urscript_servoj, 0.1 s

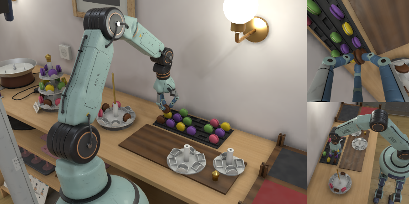R joints 87 31 98 11 43 -123, 12 -551 966, -1 -14 -99, 88 47 -7, 22, tips 0 -20 146, 17 9 147, -16 8 147. Torso joints 263. Base. Camera -681 469 1656, 53 -70 -48, -80 -59 -1
servoj([1.5207, 0.5413, 1.7112, 0.1978, 0.7546, -2.1453])
rq_move(215)
set_thumb([0.000, -0.020, 0.146])
set_index([0.017, 0.009, 0.147])
set_middle([-0.016, 0.008, 0.147])
set_torso([0.263])
set_base([0.000, 0.000, 0.0000])

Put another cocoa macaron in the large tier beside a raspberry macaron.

servoj([1.4415, 0.4592, 1.8253, 0.1890, 0.7190, -2.0603])
rq_move(242)
set_thumb([0.000, -0.019, 0.146])
set_index([0.012, 0.007, 0.145])
set_middle([-0.011, 0.006, 0.145])
